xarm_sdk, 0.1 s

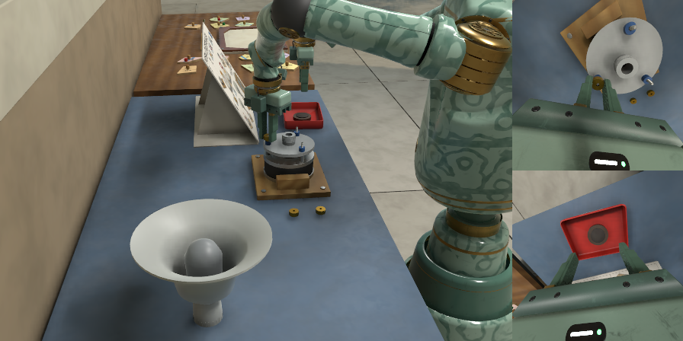R 536 -340 125, 0 0 -100, -35 94 0, 75. L 509 59 124, 0 -1 -100, -95 32 0, 19. Base. Camera 86 1215 688, 32 -82 -47, -93 -36 -1
right.set_servo_cartesian([536.4, -340.2, 125.2, -179.7, 0.1, -159.6])
right.set_gripper_position(581)
left.set_servo_cartesian([509.4, 59.0, 123.8, -180.0, -0.6, -108.5])
left.set_gripper_position(150)
base.move(0.0, 0.0, 0.0)

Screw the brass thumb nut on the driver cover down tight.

right.set_servo_cartesian([536.3, -339.9, 125.4, -179.6, 0.2, -159.6])
left.set_servo_cartesian([508.8, 58.9, 124.3, -179.6, -0.3, -139.0])
left.set_gripper_position(3)
base.move(-0.1, 0.0, 0.0)
